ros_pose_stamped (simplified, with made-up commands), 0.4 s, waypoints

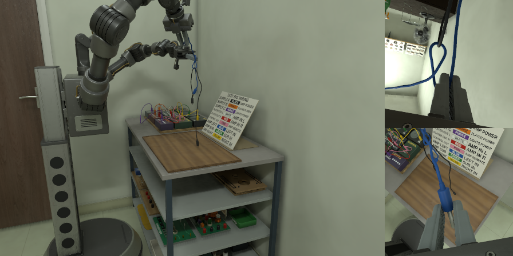R 453 -367 552, 43 48 -77, 74 -67 0, 14. L 593 -138 483, 26 -93 -25, 96 26 0, 3. Base. Camera 39 -1516 501, 35 90 -26, 93 -36 0
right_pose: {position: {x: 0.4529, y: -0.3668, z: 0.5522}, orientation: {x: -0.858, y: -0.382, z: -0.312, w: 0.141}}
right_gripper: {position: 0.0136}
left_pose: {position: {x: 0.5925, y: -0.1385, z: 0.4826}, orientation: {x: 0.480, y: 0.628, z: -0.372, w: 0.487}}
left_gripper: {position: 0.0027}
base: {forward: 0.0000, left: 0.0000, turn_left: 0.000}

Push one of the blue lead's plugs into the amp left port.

right_pose: {position: {x: 0.4527, y: -0.3668, z: 0.5524}, orientation: {x: -0.858, y: -0.382, z: -0.312, w: 0.141}}
right_gripper: {position: 0.0002}
left_pose: {position: {x: 0.5922, y: -0.1383, z: 0.4826}, orientation: {x: 0.480, y: 0.628, z: -0.372, w: 0.488}}
left_gripper: {position: 0.0000}
